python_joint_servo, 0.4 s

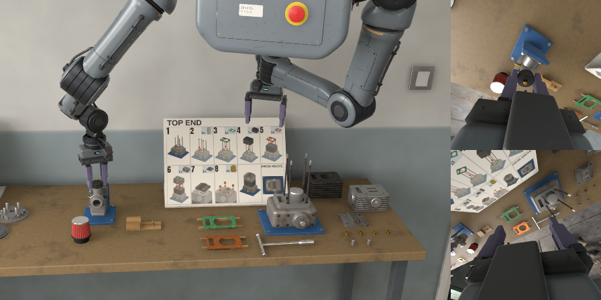R joints 16 -6 -53 90 35 -107 19, 387 66 332, 0 0 -100, 0 -100 0, 94. L joints -24 34 21 74 -57 -42 76, 208 550 135, 0 0 -100, 62 -78 0, 34. Torso joints 756. Base. Camera -1300 -181 927, 90 20 -38, 23 -97 3
right.servo_j([0.279, -0.099, -0.931, 1.562, 0.615, -1.859, 0.329])
right.gripper.move(0.094)
left.servo_j([-0.417, 0.592, 0.363, 1.291, -0.998, -0.739, 1.332])
left.gripper.move(0.034)
torso.move(0.756)
base.move(0.000, 0.000, 0.000)

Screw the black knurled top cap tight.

right.servo_j([0.279, -0.099, -0.932, 1.563, 0.615, -1.860, 0.330])
left.servo_j([-0.451, 0.794, 0.106, 1.314, -0.926, -0.540, 0.698])
left.gripper.move(0.025)
